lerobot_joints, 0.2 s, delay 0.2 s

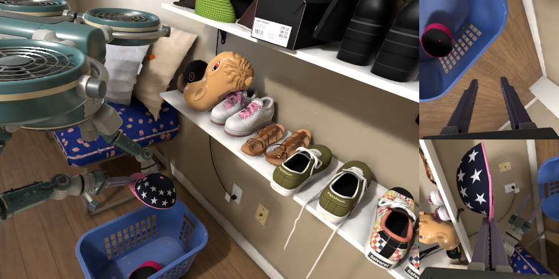R joints -19 39 -54 120 -61 -18 1, 230 -2 763, 69 65 -32, -45 3 -89, 1. L joints 2 -7 25 51 -137 40 37, 309 137 522, 48 -38 -79, 88 18 45, 40. Torso joints 481. Camera 498 -675 1421, -3 84 -55, 99 11 12
{"right_j1.pos": -18.7, "right_j2.pos": 39.3, "right_j3.pos": -53.7, "right_j4.pos": 120.3, "right_j5.pos": -61.4, "right_j6.pos": -18.4, "right_j7.pos": 1.3, "right_grip.pos": 2, "left_j1.pos": 2.1, "left_j2.pos": -7.1, "left_j3.pos": 24.7, "left_j4.pos": 50.6, "left_j5.pos": -136.5, "left_j6.pos": 40.0, "left_j7.pos": 37.4, "left_grip.pos": 50, "t1.pos": 481.2}

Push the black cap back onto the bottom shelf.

{"right_j1.pos": -20.3, "right_j2.pos": 37.6, "right_j3.pos": -51.6, "right_j4.pos": 117.9, "right_j5.pos": -65.1, "right_j6.pos": -15.8, "right_j7.pos": 3.9, "right_grip.pos": 0, "left_j1.pos": 4.4, "left_j2.pos": -6.2, "left_j3.pos": 25.6, "left_j4.pos": 44.7, "left_j5.pos": -133.6, "left_j6.pos": 37.9, "left_j7.pos": 33.0, "left_grip.pos": 50, "t1.pos": 511.9}
